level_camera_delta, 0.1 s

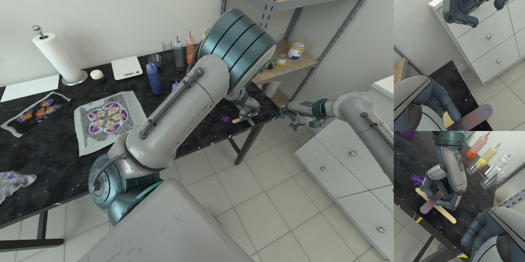R 366 492 377, 3 100 1, -42 0 91, 14, tips 17 25 104, 17 71 105, 6 36 87, -8 31 78, -19 32 70. L 243 563 455, 5 99 -12, -91 -1 -41, 0, tips 17 -32 105, 19 -59 105, 7 -32 70, -8 -29 64, -17 -31 57. Camera 594, 0 83 56, 100 0 0

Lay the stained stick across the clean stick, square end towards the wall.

R500500500t500500500i500501500m500500499r500500499l501500500 L510517505500500500500t499497497i501507496m500500500r500500498l501501501
